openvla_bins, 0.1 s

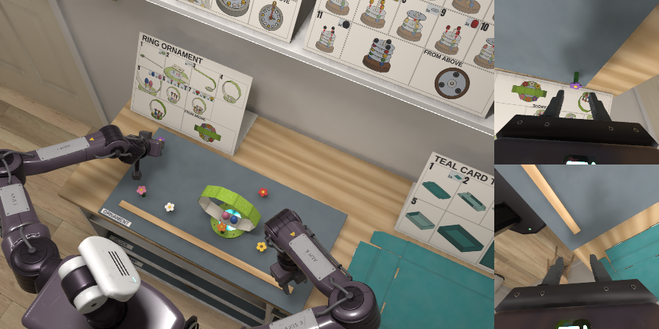R 134 334 1495, 15 66 74, 84 -47 25, 50. L -305 -72 1755, 15 -15 98, -97 -20 12, 48. Base. Camera 2398, -1 -48 -87

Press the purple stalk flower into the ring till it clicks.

128 128 128 128 128 128 117 128 128 128 128 128 128 111 128 128 128
